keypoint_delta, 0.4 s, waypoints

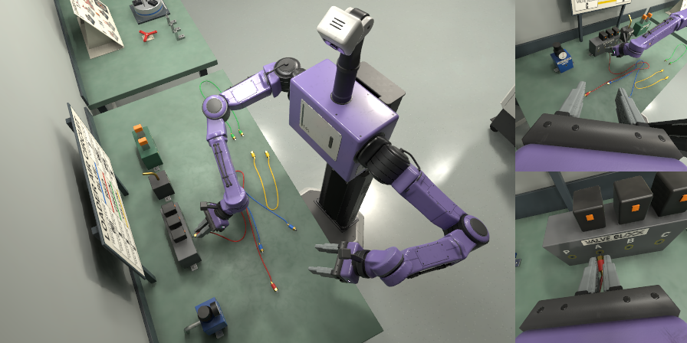R -281 1239 503, -71 62 -33, -42 0 91, 13. L 115 979 311, -76 59 28, 35 0 94, 56. Base. Camera 2155, -4 85 52, 100 5 0

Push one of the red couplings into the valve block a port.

R485500493494500512505500488 L500500500 B500500500
